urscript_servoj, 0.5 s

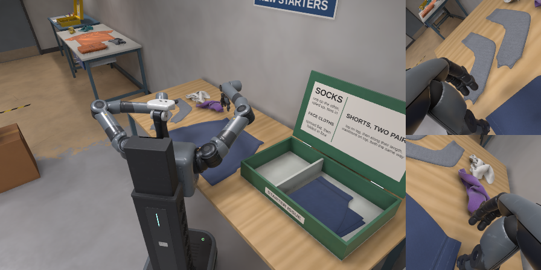R joints 104 58 -95 69 117 -53 -5, 741 -201 126, -1 0 -100, 84 54 -1, 54, tips 17 12 124, 27 82 125, 6 84 125, -16 84 121. L joints 114 79 -98 129 78 -86 106, 543 182 131, 0 0 -100, -83 -55 0, 53, tips 17 -13 124, 27 -82 125, 6 -84 125, -16 -84 121. Torso joints 449. Base. Camera -974 -447 1076, 80 20 -56, 20 -98 -6
servoj([1.8111, 1.0117, -1.6594, 1.1963, 2.0385, -0.9206, -0.0893]) # right
rq_move(111) # right
set_thumb([0.017, 0.012, 0.124]) # right
set_index([0.027, 0.082, 0.125]) # right
set_middle([0.006, 0.084, 0.125]) # right
set_ring([-0.016, 0.084, 0.121]) # right
servoj([1.9980, 1.3707, -1.7110, 2.2536, 1.3554, -1.4995, 1.8476]) # left
rq_move(113) # left
set_thumb([0.017, -0.013, 0.124]) # left
set_index([0.027, -0.082, 0.125]) # left
set_middle([0.006, -0.084, 0.125]) # left
set_ring([-0.016, -0.084, 0.121]) # left
set_torso([0.449])
set_base([0.000, 0.000, 0.0000])

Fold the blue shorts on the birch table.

servoj([1.7175, 0.9799, -1.6560, 1.1910, 2.0124, -0.8378, -0.1171]) # right
rq_move(104) # right
set_thumb([0.017, 0.010, 0.124]) # right
set_index([0.027, 0.083, 0.125]) # right
set_ring([-0.016, 0.083, 0.121]) # right
servoj([1.9286, 1.3572, -1.7998, 2.2985, 1.2296, -1.4347, 1.9472]) # left
rq_move(103) # left
set_thumb([0.017, -0.010, 0.124]) # left
set_index([0.027, -0.084, 0.125]) # left
set_middle([0.006, -0.083, 0.125]) # left
set_ring([-0.016, -0.083, 0.121]) # left
set_base([0.000, 0.000, 0.0001])
